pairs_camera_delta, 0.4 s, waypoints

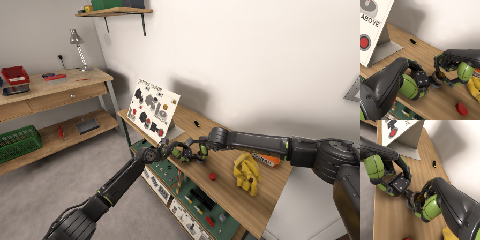R 110 169 695, -1 83 56, -11 -55 83, 9, tips 22 31 107, 17 66 108, 6 44 67, -10 40 60, -22 40 54. L 38 174 706, 82 50 27, -8 57 -82, 45, tips 16 -17 124, 26 -77 126, 8 -77 125, -10 -43 56, -22 -41 51. Base. Camera 573, 0 -83 -56

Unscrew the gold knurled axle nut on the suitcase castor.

R: position x=+0 y=+1 z=+0 rotation rx=-0.1 ry=+42.5 rz=+28.7 grip=+3 thumb thumb_x=-2 thumb_y=-3 thumb_z=-1 index index_x=-1 index_y=+0 index_z=+0 middle middle_x=+0 middle_y=+0 middle_z=+4 ring ring_x=+0 ring_y=+1 ring_z=+3 little little_x=+0 little_y=+0 little_z=+2 | L: position x=-1 y=+10 z=+4 rotation rx=+0.0 ry=+0.1 rz=+0.8 grip=-15 thumb thumb_x=-2 thumb_y=-51 thumb_z=-23 index index_x=-4 index_y=+29 index_z=-8 middle middle_x=-2 middle_y=+25 middle_z=-9 ring ring_x=+0 ring_y=+0 ring_z=+0 little little_x=+0 little_y=+0 little_z=+0 | base forward=+0 left=+0 turn_left=+0.0
